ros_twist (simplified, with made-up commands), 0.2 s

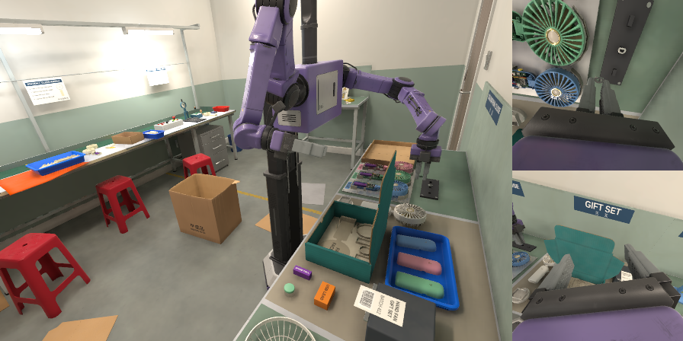R 309 -439 341, 94 27 -21, 33 -88 34, 94. L 494 73 83, 1 0 -100, 100 10 1, 14. Base. Camera 574 -992 574, -61 68 -41, 77 63 -11

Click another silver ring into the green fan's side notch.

right_twist: {linear: {x: 0.000, y: 0.000, z: 0.000}, angular: {x: 0.00, y: 0.00, z: 0.00}}
right_gripper: {position: 0.094}
left_twist: {linear: {x: -0.231, y: 0.001, z: 0.004}, angular: {x: 0.00, y: 0.00, z: 0.00}}
left_gripper: {position: 0.000}
cmd_vel: {linear: {x: 0.000, y: 0.000}, angular: {z: 0.00}}
